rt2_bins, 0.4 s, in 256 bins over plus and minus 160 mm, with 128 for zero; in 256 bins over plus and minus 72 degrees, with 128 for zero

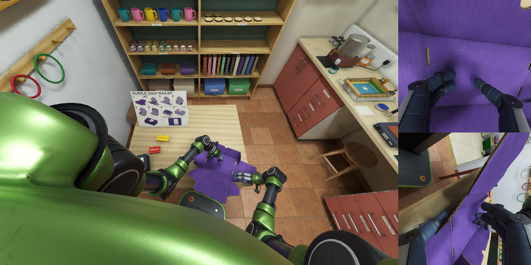R 351 -145 864, -21 86 -47, -3 48 88, 60, tips 0 -39 146, 12 38 146, -12 38 147. L 437 38 823, 0 -16 -99, -2 -99 16, 32, tips 0 25 146, 12 -24 146, -12 -24 146. Base. Camera 89 24 1771, 47 19 -86, 38 -93 0

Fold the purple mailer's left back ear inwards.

0 139 164 141 128 128 128 134 128 128 127 128 128 128 128 128 128 128 128 128 128 128 128 158 128 128 128 128 128 128 128 128 128 128 128 128
